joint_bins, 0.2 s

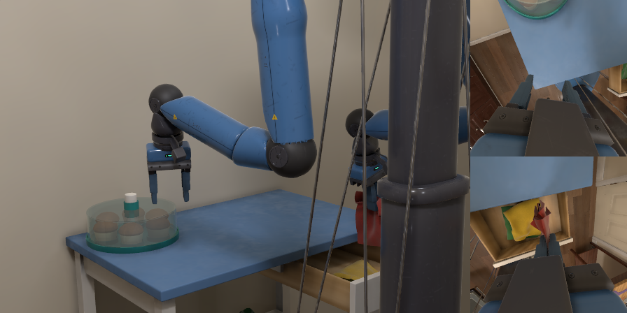R joints -23 -34 123 -16 -92 20, 225 -221 920, 6 -28 -96, 5 -96 28, 7. L joints 21 -13 125 8 -105 -43, 359 290 1002, 16 -8 -98, -42 -91 0, 60. Torso joints 836. Base. Camera -984 1012 1401, 81 -55 -20, -56 -83 -3

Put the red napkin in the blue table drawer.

120 132 112 126 134 139 17 128 128 128 128 128 128 164 128 128 128 128
